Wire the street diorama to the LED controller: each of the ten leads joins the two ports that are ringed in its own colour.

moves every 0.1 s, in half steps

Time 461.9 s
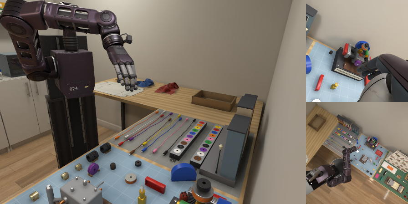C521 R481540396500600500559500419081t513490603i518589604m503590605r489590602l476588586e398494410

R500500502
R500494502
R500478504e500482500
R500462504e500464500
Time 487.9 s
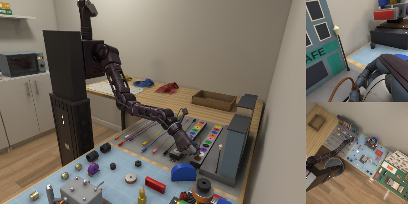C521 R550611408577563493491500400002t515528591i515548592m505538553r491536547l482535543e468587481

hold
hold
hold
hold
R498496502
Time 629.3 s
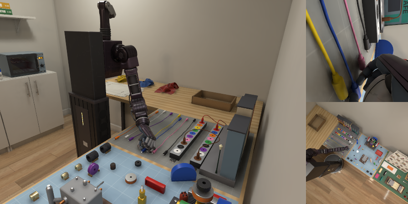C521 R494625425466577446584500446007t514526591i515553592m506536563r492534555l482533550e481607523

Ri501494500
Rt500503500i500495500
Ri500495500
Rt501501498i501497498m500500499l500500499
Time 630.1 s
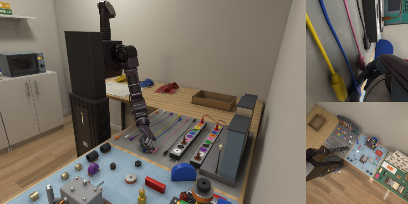C521 R494625425466577446584500446002t515528589i516549591m506536560r492534553l482533548e481607523

R498500504i502490496m500500497r500500498
R498498504r500500498l500500498
R500494504t501509496m500500497r499500498l500500498
R500490504
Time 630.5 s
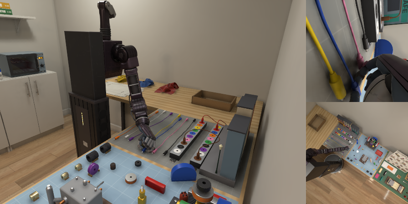C521 R494624425466577446584500446001t514528590i518548592m506536556r492534551l482533546e481607523

R500482502i499491495m500500497r500500498l500500498e512498496
R500476502t502506498i498493496r500501498
R500480504t502503499i499495497m500501498l500501498
Rl500501499
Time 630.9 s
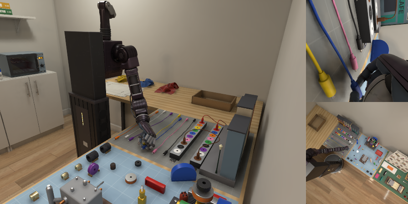C521 R494621425466577446584500446002t515528590i515548592m506537553r492535549l482533544e482607522

Rr500501499
Ri500496498l500501500
hold
hold
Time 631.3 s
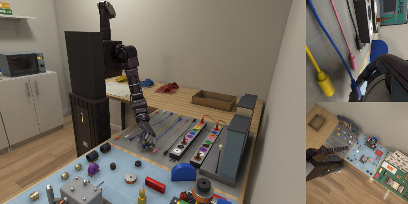C521 R494620425466577446584500446003t515528590i515548592m506537553r492535548l482534543e482607522

hold
R500504502
R500508502
R498516502
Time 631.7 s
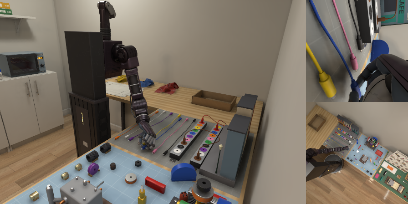C521 R494621425466577446584500446003t515528590i515548592m506537553r492535548l482535543e482607522

R498522502
R500518502
R500512502
hold
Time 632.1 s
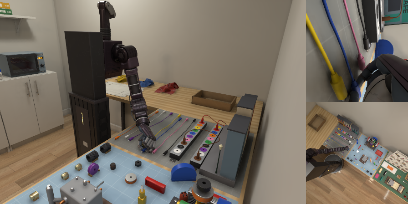C521 R494625425466577446584500446003t515527590i515548591m506537553r492535548l482535543e481607523

Rt500505499i501495498
Rt500506498i501494497
Rt500507497i501493496r500501499
Rt500506498i501494497
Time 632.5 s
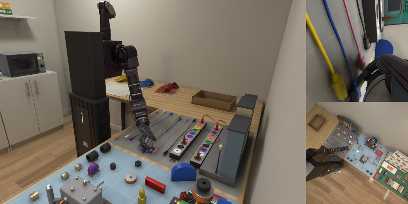C521 R494625425466577446584500446003t515528590i515548591m506537553r492535548l482535543e481607523

Rt500502499i500498499r499500500
R500500504t500499500i500501500r500499501
R500494504t500496500i499503500
R500486506t500496500i499504500
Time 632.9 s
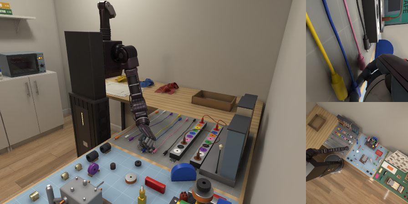C521 R494625425466577446584500446005t514526590i515549591m506537553r492535548l482535543e481607523

R502470508
R502462510t500501500i499503500m500499503r500500502l500500501
R502468508t500501500i500502500m500499506r500498503l500500503
R502478506i500502500m500499507r500499505l500499503
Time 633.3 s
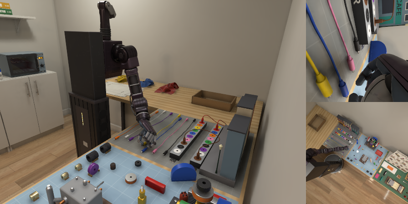C521 R495618426466577446584500446008t514525590i515553591m506536556r492535550l482535545e482607522

R500488504m500500505l501498504
Rm500500504r500500503
Rl501499502
R500498502r500500502l500500502
R500500502
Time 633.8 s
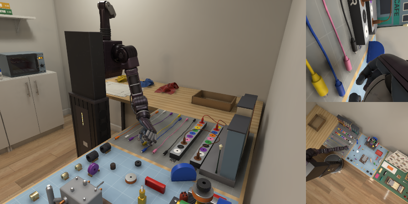C521 R495617427466577446584500446008t514525590i515554591m506536562r492534554l482533549e482607522

R500504502
R498512502e506498506
R498524502
R498532504
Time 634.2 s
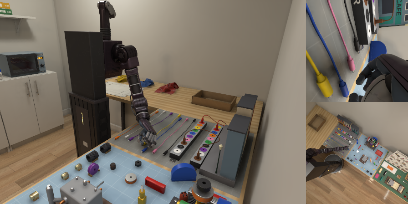C521 R495620427466577446584500446008t514525590i515554591m506536562r492534555l482533550e483606523

R498530504500502500500
R496522506
R496514504
R496510504
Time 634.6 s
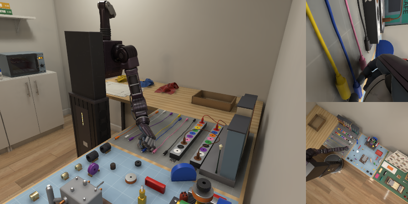C521 R494625427465577446584500446008t514525590i515554591m506536562r492534555l482533550e482607525

hold
hold
Rt500504501i500496501
hold
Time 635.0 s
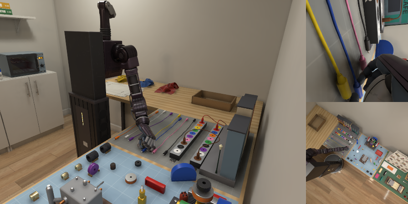C521 R494625427465577446584500446006t514526590i515554591m506536562r492534555l482533550e481607525

hold
Rt501502500i501495500
hold
Ri501495500
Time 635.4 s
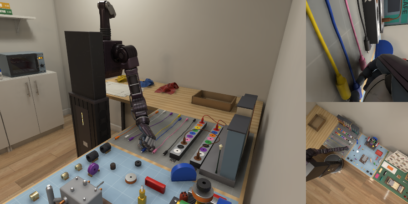C521 R494625427465577446584499446003t514529590i515552592m506536562r492534555l482533550e481607525

Rt500502500i500499500
Rt500500499i500498499
Rt501504497i501494497m500500498r500500498l500500499
Rt502507496i502490496m500500497l501500498
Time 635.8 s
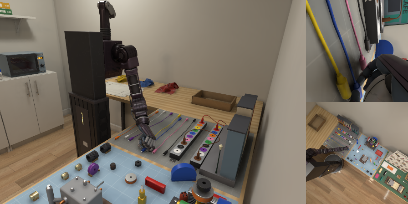C521 R494625427465577446584500445001t514530589i515551590m506536561r492534555l482533549e481607525

Rr500500497
R498504504t501507497m500500497l501500498
R498502504m500500497r500500498l500500498
R498500504t501508496i502490496r500500498l500500498
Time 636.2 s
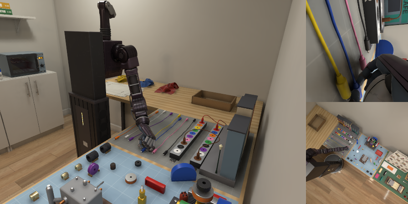C521 R494625427465577446584500445001t515530590i516550591m506536557r492534552l483533547e481607525

R498498504m500500497r500500498l500500498
R498492504
R500486504t501509496m500500497r500500498l500500498
R500478502t501507497i500492496r500500498
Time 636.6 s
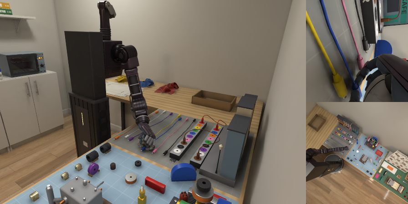C521 R494623427465577447584500446001t514530590i517550592m506536554r492534550l482533545e481607525

R500476502t501504498i499495497m500501498r500500498l500501498
R500482502t501503499i499496498r500501499
hold
Rl500501500
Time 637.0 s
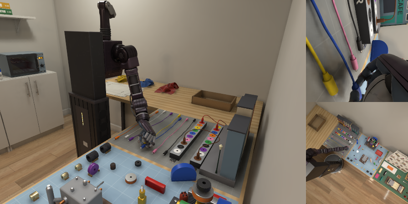C521 R494620427465577447584500446002t515529590i515550592m506537553r492534548l482534543e482607524

Rm500500501r499501499
hold
hold
R500498502
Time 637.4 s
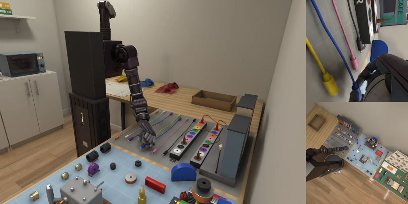C521 R494620427465577447584500446002t515529590i515549592m506537554r491535548l482535543e482607524

R508488504504502496500t501506497i501494497r500501500
R520476509510508492500t501507497
R535460517516514489500t501508497i501493497m500501499
R547446521520518485500e581466483
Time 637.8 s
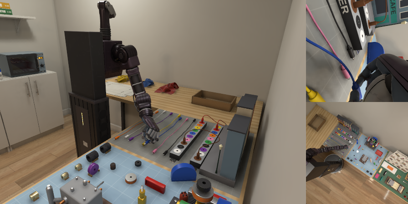C521 R499614430467584456580500440002t515529590i515550592m506538553r491536548l482535543e488605522

R551440522523520483500i501493496r500500499l500500499e622440488
R551442522523522481500e664398497
R553444526525522479500e660374501
R553448528525522479500t501509495i502491495e620376502
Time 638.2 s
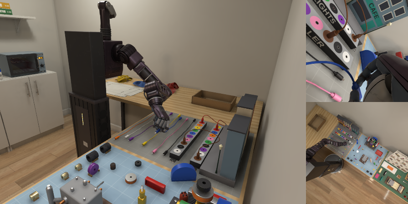C521 R510604434474593473571500429002t515529590i515550592m506538553r492536547l482535543e518586521

R555452526523522477500e584392507
R557458528521522475500t501507496i502492496e564404512
R563466530519522475500t501508496e551410520
R567472530519522473500t501510495i501490494e541418523
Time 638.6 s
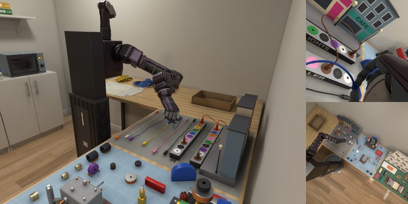C521 R523596440488599492558500419002t515529590i516549592m506538553r492536547l482535542e533564523

R571478532519522473500t501512494i501489493e533422527
R571484532517522473500t502513493i502487492e523436529
R573488534515522470500t502515492i503486491e515456534
R573488536513522468500t502516491i503484490
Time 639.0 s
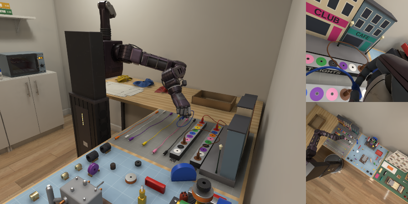C521 R541592448512599505542500409002t515530590i516550592m506538553r492536547l482535542e538551529

R573490536513522468500t502516490
R573490536513522468500
R573490534511522468500
R571492534509522468500t502515491i502485490
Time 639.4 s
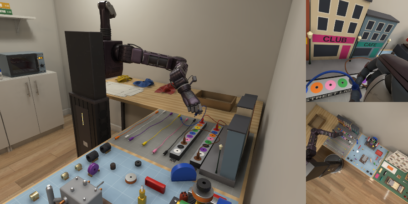C521 R558589455535593510526500404002t514530590i516549592m506538553r492536547l482535542e540546538

R567496534507522468500t503515491
R565502532505522468500t502512494i501488492r500501500
R559510526505522468500t502507496i501492495
R555518522503522466500
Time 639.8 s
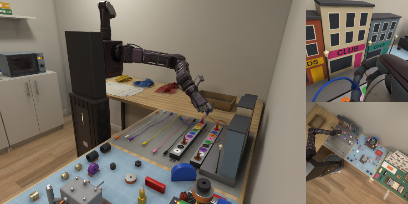C521 R572590461557582506510500401001t514530590i518549592m506538553r492536547l482535542e539543546

R546530513501522466500t502506497
R538544507501522468500
R530556503501520472500
R526564503499518476500
